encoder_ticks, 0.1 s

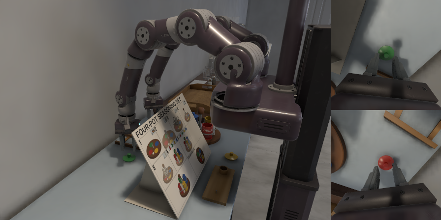R joints 1 64 20 70 0 26 51, 514 -196 62, -1 0 -100, 79 62 -1, 38. L joints -12 57 31 70 0 23 -56, 481 98 61, 0 0 -100, 93 37 0, 38. Torso joints 841. Base. Camera -21 843 582, 38 -85 -37, -91 -41 1
2058,2776,2279,2843,2048,2349,2627,38,1908,2697,2396,2843,2048,2305,1414,38,841,0,0,2048

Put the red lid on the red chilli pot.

2060,2781,2282,2841,2051,2339,2623,38,1909,2698,2395,2842,2048,2306,1413,38,841,0,0,2048
